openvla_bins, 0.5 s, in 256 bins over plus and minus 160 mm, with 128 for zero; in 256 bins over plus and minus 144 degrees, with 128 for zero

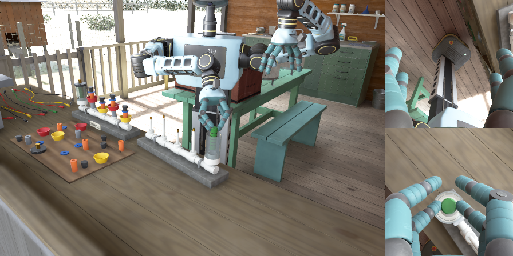R 74 -8 952, 8 96 -29, -99 3 -15, 16, tips 18 -16 131, 19 16 131, -19 17 131, -19 -17 131. L 306 -208 1019, -3 92 40, -93 13 -35, 112, tips 19 66 131, 19 -66 131, -19 -66 131, -19 66 131. Base. Camera 1465, 3 -92 -40

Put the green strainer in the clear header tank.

128 133 130 128 128 128 38 128 128 128 128 128 128 128 128 128 128 128 128 128 128 128 128 128 128 255 128 128 128 128 128 128 128 128 128 128 128 128 128 128 128
